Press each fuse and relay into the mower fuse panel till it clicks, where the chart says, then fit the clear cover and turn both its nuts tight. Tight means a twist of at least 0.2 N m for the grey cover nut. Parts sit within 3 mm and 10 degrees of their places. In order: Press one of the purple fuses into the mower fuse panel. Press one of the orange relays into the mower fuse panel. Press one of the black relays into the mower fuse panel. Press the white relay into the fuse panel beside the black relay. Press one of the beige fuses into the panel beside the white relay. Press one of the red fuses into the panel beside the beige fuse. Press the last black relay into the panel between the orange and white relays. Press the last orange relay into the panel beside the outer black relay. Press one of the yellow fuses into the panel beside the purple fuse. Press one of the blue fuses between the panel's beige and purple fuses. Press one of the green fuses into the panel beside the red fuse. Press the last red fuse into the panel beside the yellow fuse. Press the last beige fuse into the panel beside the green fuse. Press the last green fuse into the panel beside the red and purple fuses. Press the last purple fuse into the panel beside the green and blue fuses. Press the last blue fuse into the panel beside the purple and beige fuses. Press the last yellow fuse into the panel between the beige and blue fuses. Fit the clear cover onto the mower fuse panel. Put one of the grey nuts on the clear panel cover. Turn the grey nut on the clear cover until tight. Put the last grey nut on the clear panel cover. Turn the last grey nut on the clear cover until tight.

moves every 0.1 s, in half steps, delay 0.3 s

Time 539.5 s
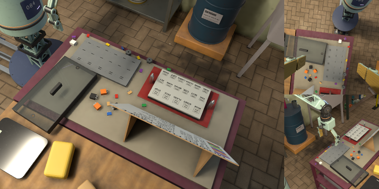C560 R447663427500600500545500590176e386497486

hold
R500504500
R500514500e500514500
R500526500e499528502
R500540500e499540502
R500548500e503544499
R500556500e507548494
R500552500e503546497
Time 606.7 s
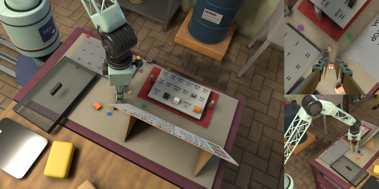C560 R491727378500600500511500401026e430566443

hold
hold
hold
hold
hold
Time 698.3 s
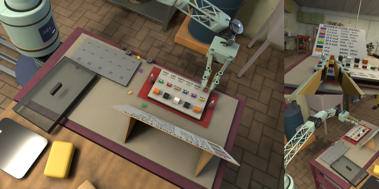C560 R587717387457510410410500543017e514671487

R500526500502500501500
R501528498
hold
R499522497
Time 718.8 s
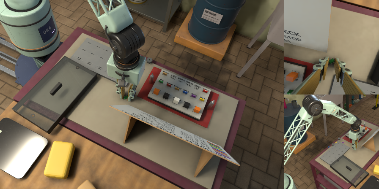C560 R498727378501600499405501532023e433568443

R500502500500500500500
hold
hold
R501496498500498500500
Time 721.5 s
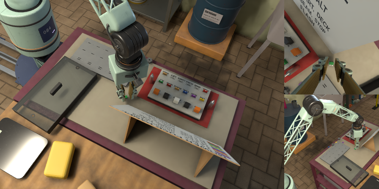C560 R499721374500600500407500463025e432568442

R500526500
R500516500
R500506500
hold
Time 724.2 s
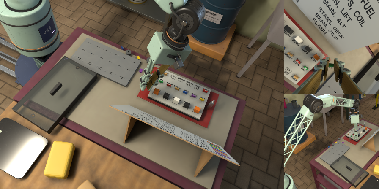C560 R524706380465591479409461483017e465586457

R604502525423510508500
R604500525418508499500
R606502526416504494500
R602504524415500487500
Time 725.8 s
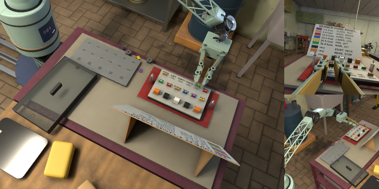C560 R579716392457510410410500543017e512654489

R497508497
R497510497
R500510500
R500510500
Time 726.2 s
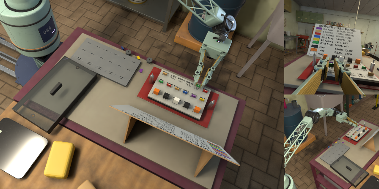C560 R579716392457511410410500543017e512654489

R500512500
R500516500
R500522500
R500526500
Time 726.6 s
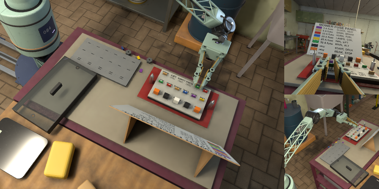C560 R579718392457511410410500543017e512655489

R500528500
R501526498
R499522497
hold
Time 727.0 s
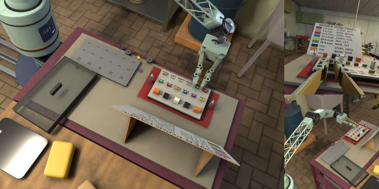C560 R579720392457509410410500543017e512658489

hold
R501512498
R501502498504500500510
R499500497504500500508
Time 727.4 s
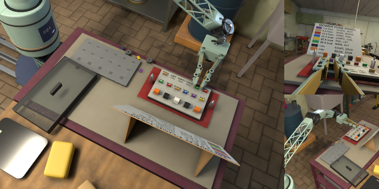C560 R579720392457508410410501543017e513658489

hold
hold
R502498501
R502488501
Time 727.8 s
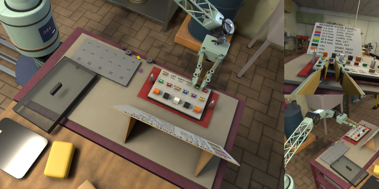C560 R579720392457510410410500543026e512657489

R500476500
R497454501501500498500
R496442500500502494500
R490438504499506480500
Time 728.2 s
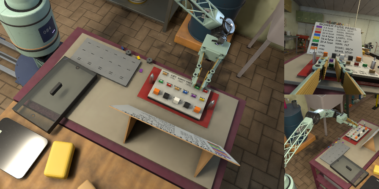C560 R579718392457510410410500543026e512655489

R483452506499510465500
R470468510498516447500
R463486511498522435500
R458496513497528428500
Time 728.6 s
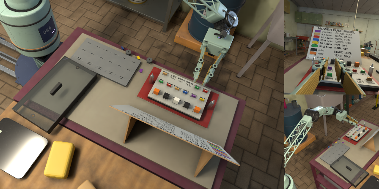C560 R577708392456514411411508545026e509643489

R458500513496534425500
R457502515496538425500
R460502514497542428500
R460500514496546429500
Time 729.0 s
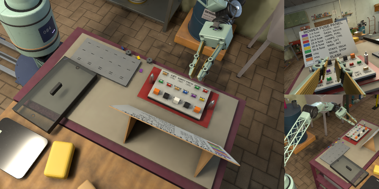C560 R570704395454531417432548555026e503627488

R461500512495548431500
R461500512494550435500
R461500512495554438500
R461502512496558440500
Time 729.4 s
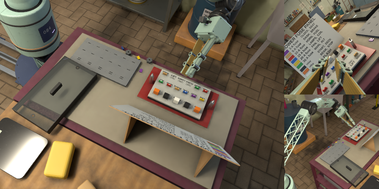C560 R561705397453550428481575564026e496613485

R461500512495560442500
R462500513495562444500
R463500511493562448500
R463500511494564450500
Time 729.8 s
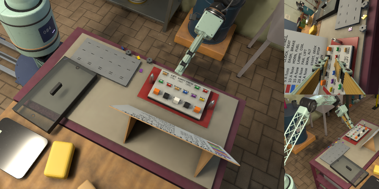C560 R553705400454566441538575554026e487601481

R463500511494566452500
R463500511495570453500
R464500514496570455500
R466498510497572460500
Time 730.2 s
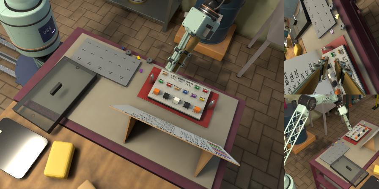C560 R546705403458579455580555523026e478590477

R465500512496572462500
R466500510498574462500
R465498512499574465500
R466498510500574468500
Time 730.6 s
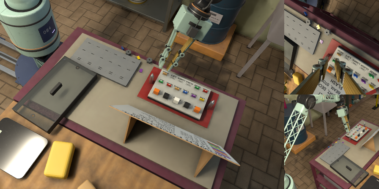C560 R539705406466589469593527475026e467580473

R465500512499576470500
R466500510501576472500
R468500511502576473500
R468500511503578476500
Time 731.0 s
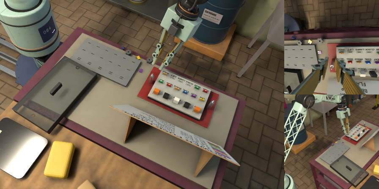C560 R531706408476595482571505430026e456570470

R466498510505578476500
R468502509506576479500
R470508510506572481500
R475524507506560485500
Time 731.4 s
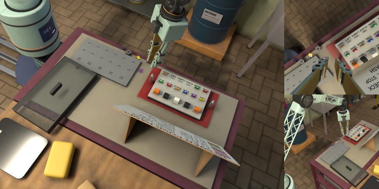C560 R525706410487599492523495403026e445562468

R483540506505542489500
R490556503504524495500
R495558502503510499500
R500548500
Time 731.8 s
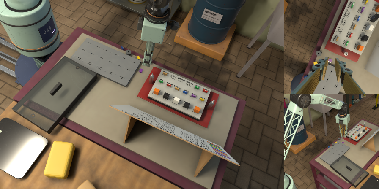C560 R519709412498600499476498403026e439559467

R499530502
R499514502
hold
hold
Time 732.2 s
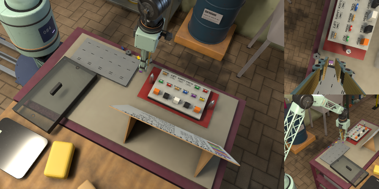C560 R518720412499600500468500405026e442562464

R502506501
R502514501
R502524501
R500528500499500497500
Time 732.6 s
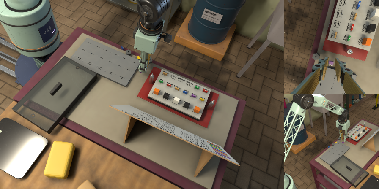C560 R518721413499600500469500405026e442562464

R500524500
R500518500
hold
hold
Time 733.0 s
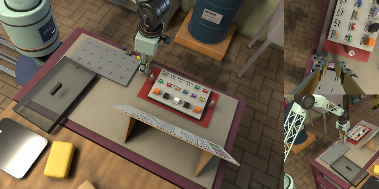C560 R518725413500600500469500405026e444564463

hold
R500502500500500500490
R500502500500500500490
R500502500500498500490
R500502500500498500478
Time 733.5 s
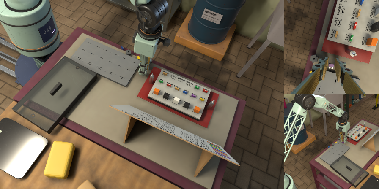C560 R518727413500600500469500405026e444564462

R500502500500500500500
hold
hold
hold
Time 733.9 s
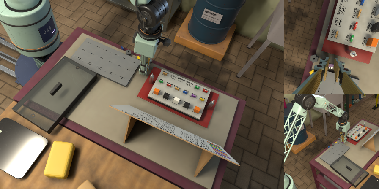C560 R518727413500600500469500405018e444565462

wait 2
R500488500
R500472500
R500446500
R500430500499496502500
R503424499500486504500
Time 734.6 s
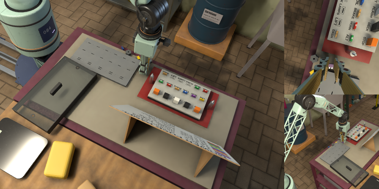C560 R518727413500600500469500405017e444564462

R510434497499474508500
R517458494498454514500
R525478493497438518500
R530498490495428522500
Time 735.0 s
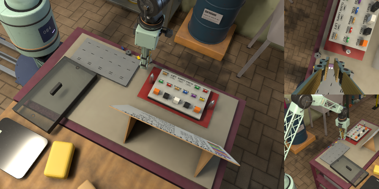C560 R519712412500600499475499403017e439559467

R530502490497422524500
R530506490498420525500
R530506490500422526500
R532506491499422528500
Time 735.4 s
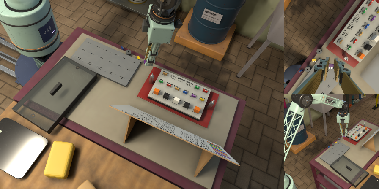C560 R523707411488599495519498402017e448565467

R532504491501422529500
R530504490502424531500
R531504489504424534500
R532506491505424536500
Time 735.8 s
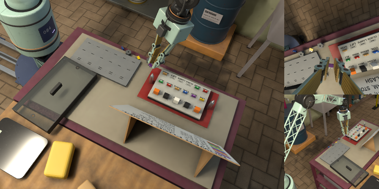C560 R529708409475596486569507428017e459573469

R532504491507426537500
R532504491508428540500
R531504489507428542500
R532506489508430544500
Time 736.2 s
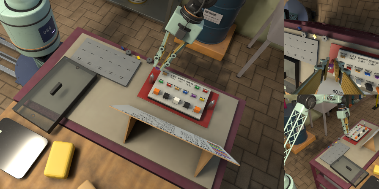C560 R536708407464589474592530473017e470583472

R532506489509432547500
R532504491508434549500
R532504489509434551500
R534504490509436553500
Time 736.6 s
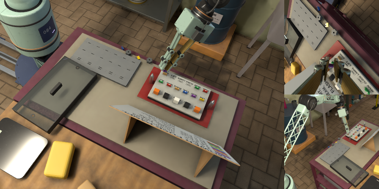C560 R542709405455580461580556521017e481594476

R534506490510438556500
R534504490509440558500
R532504489510442560500
R534504490509446564500
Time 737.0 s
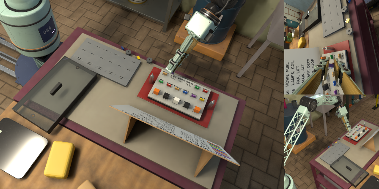C560 R548709403450569448545572553017e488602480

R535504488508448566500
R535506488507452568500
R535504488508454570500
R537504489507458572500
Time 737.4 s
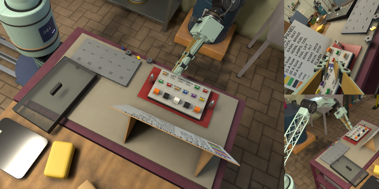C560 R556710401448551431481571567017e498616486

R537504489505462573500
R537508489503466572500
R534512490502470570500
R527518492500478558500
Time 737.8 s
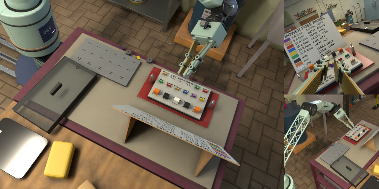C560 R563710398451532419432543559017e504628489

R517522494498484542500
R510524496497490523500
R503520497499496508500
R501512498
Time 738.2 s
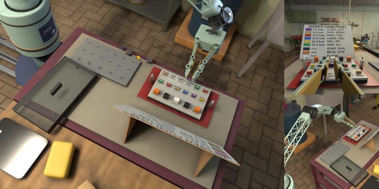C560 R569712397455514412411506546017e509640491

hold
R500500500
hold
hold
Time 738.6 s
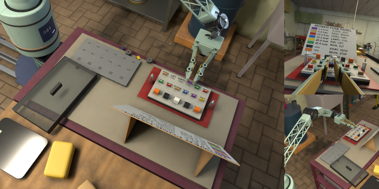C560 R570716396457510410410500544017e509643491

R498504499
R497508497
R499510497
R498508499
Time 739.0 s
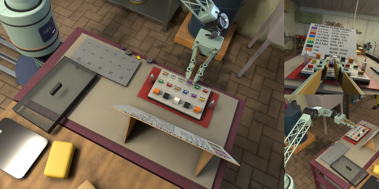C560 R570716396457510410410500543017e509643491

R500508500
R500510500
R500516500
R500522500
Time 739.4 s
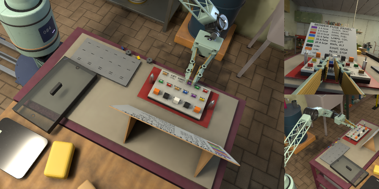C560 R570718396457510410410500544017e510644491

R500526500
R500528500
R499528497
R499522497
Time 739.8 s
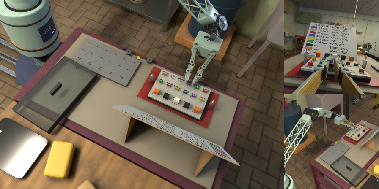C560 R570719396457509410410501544017e510646491

hold
hold
R499512497
R499502497504500500510
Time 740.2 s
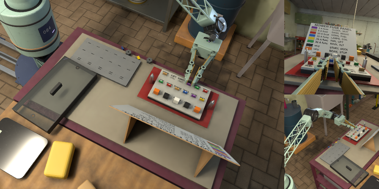C560 R570720396457508410410501543017e511647491

R499500497504500500508
hold
hold
R500498500
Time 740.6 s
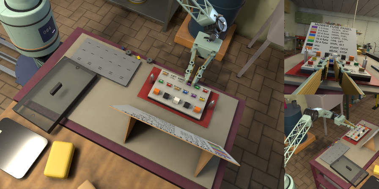C560 R570719396457509410410500543018e510646491

R500490500
R499480502
R494466504504500500500
R483456510512502498500
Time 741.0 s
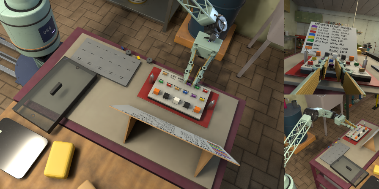C560 R570719396457510410410500543026e510645491

R461456523524504495500
R440472536537508493497
R422486548548510489500
R416502552553514487500
